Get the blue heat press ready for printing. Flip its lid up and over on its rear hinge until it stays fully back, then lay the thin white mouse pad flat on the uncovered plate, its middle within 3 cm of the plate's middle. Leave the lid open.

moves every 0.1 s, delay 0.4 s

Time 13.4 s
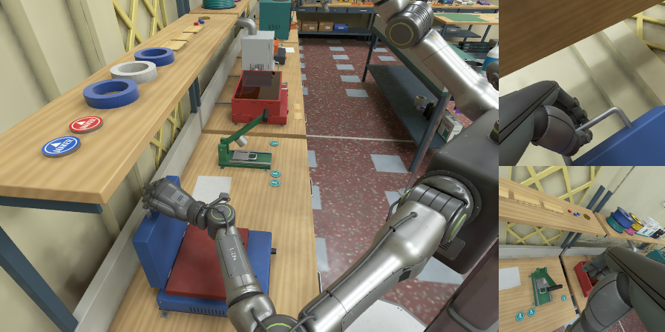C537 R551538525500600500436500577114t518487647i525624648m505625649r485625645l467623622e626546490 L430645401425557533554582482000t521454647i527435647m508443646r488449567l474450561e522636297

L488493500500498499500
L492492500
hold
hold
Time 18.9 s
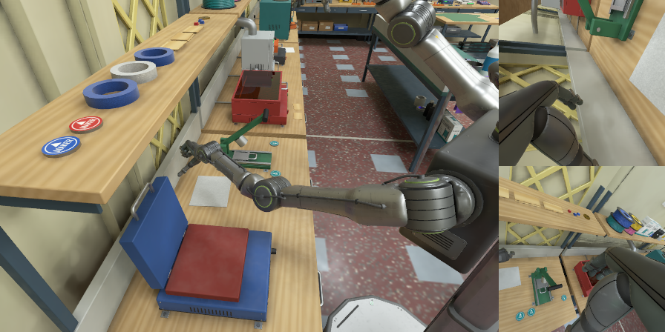C537 R552538525500600500436500577114t518487647i525624648m505625649r485625645l467623622e626546490 L425695509426567504501506400114t518513647i528376648m508375649r488452579l474453571e522657420

L503497498
hold
hold
hold
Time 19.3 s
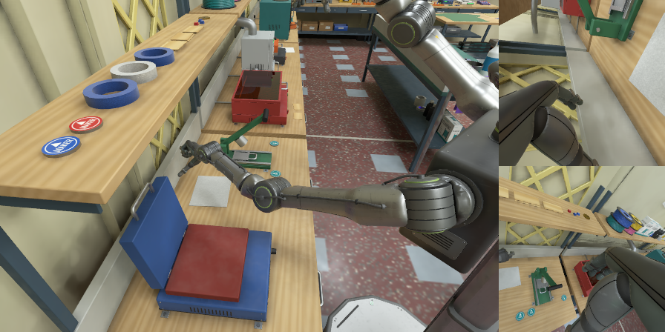C537 R552538525500600500436500577114t518487647i525624648m505625649r485625645l467623622e626546490 L425695509426567504501506400114t518513647i528376648m508375649r488452579l474453571e522658420

R504502499 L503499499
R504506499e500505499 L503504499e500499505
R504514499e500512498 L503511499e500506505
R504522499e500521499 L503520499e500514505
R503530499e497532504 L502527499e500518506
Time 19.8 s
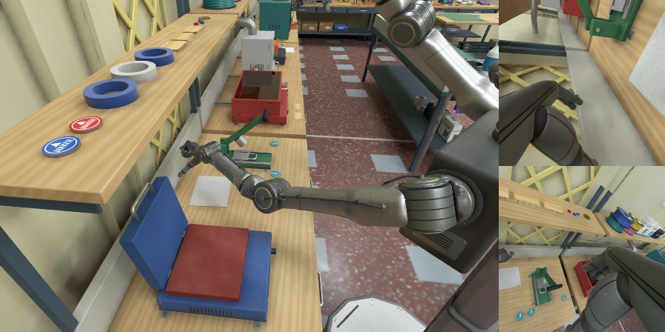C537 R552538525500600500436500577114t518487647i525624648m505625649r485625645l467623622e626546490 L425695508426567504501506400114t518513647i528376648m508375649r488452579l474453571e522658419

R503531499e497534505 L502529499e500519506
R503530500e498531503 L503527500e500519506
R504527500e500526500 L503524499e500519505
R505525499e500524498 L504522499e500519505
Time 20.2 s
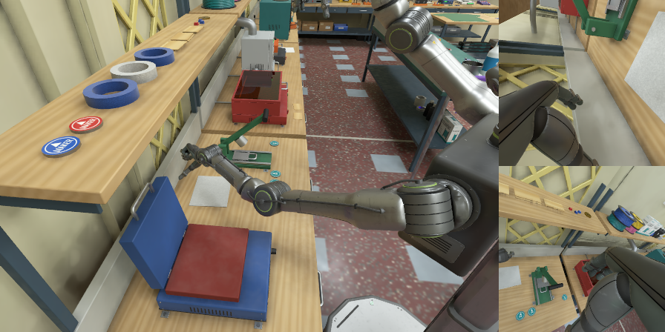C537 R552542525500600500436500577114t518487647i525624648m505625649r485625645l467623622e626550490 L425699508426567504501506400114t518513647i528376648m508375649r488452579l474453571e522662419

R504525498e500524498 L503523498e500519505
R504525498e500523498 L503523499e500519505
R503525499e501522496 L503523499e500519505
R503525500e501522496 L503522499e500519505
